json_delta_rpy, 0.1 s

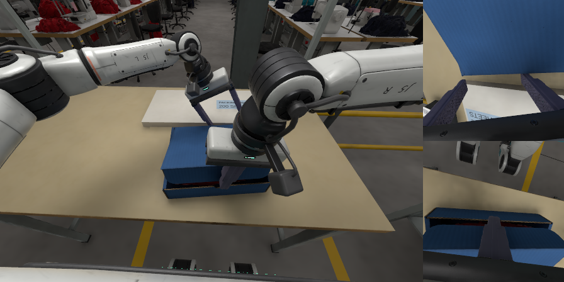R 313 -20 919, 3 18 -98, -10 98 17, 0. L 566 -26 905, 6 -44 -90, -5 90 -44, 107. Base. Head 3 49. Camera 148 4 1257, 66 3 -75, 5 -100 0

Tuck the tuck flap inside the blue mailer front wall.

{"left": {"position": {"x": -1.9, "y": -1.6, "z": 2.2}, "rotation": {"roll": -0.5, "pitch": -1.3, "yaw": -2.5}, "grip": 0.87}}
